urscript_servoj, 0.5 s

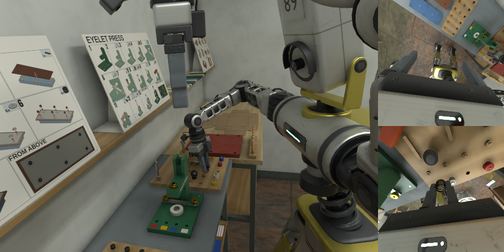R joints 94 84 -109 117 94 -81 63, 306 -356 902, -17 11 -98, -52 -85 0, 23. L joints 161 18 -131 70 -27 108 -143, 376 147 1348, 0 0 -100, 0 -100 0, 110. Torso joints 427. Base. Camera 369 530 1429, -1 -94 -35, -100 4 -8
servoj([1.6397, 1.4713, -1.9067, 2.0440, 1.6442, -1.4199, 1.0992]) # right
rq_move(201) # right
servoj([2.8104, 0.3145, -2.2867, 1.2209, -0.4790, 1.8905, -2.5000]) # left
rq_move(0) # left
set_torso([0.427])
set_base([0.000, 0.000, 0.0000])

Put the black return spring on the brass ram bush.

servoj([1.8267, 1.1987, -1.8440, 2.0985, 1.8406, -1.5128, 1.4761]) # right
rq_move(254) # right
servoj([2.8105, 0.3140, -2.2872, 1.2177, -0.4790, 1.8926, -2.5010]) # left
set_torso([0.426])
set_base([0.000, 0.000, -0.0003])
